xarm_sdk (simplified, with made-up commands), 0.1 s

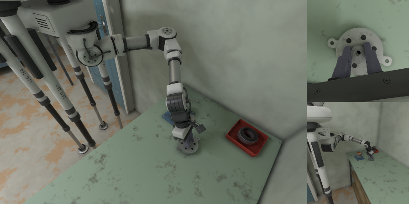R 771 -71 44, 41 -4 -91, -13 -99 -1, 24. Base. Camera 751 -406 624, -29 61 -74, 90 44 1
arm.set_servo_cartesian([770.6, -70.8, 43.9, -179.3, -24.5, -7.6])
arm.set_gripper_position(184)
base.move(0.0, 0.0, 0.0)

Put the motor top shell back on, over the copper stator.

arm.set_servo_cartesian([770.6, -70.8, 54.9, -179.2, -24.5, -7.6])
arm.set_gripper_position(4)
base.move(0.1, -0.1, 0.0)
